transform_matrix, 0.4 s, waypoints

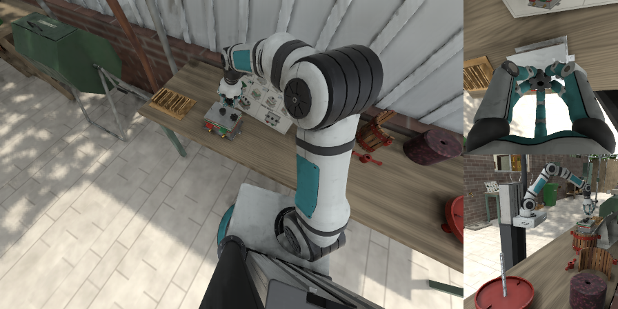R 551 387 197, 17 12 -98, -97 -18 -19, 34, tips 0 -24 146, 24 -8 147, 15 21 146, -15 21 146, -25 -8 146. Base. Camera 1 207 778, 41 13 -90, 29 -96 0
matrix: 0.196 -0.966 0.166 0.551 -0.977 -0.178 0.119 0.387 -0.086 -0.185 -0.979 0.197; gripper: 0.034; thumb: 0.000 -0.024 0.146; index: 0.024 -0.008 0.147; middle: 0.015 0.021 0.146; ring: -0.015 0.021 0.146; little: -0.025 -0.008 0.146
base: 0.000 0.000 0.000

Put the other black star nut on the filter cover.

matrix: 0.413 -0.910 0.041 0.553 -0.910 -0.412 0.036 0.477 -0.016 -0.052 -0.999 0.175; gripper: 0.019; thumb: 0.000 -0.013 0.141; index: 0.007 0.001 0.138; middle: 0.003 0.005 0.135; ring: -0.005 0.006 0.137; little: -0.008 0.000 0.137
base: 0.000 0.000 0.001
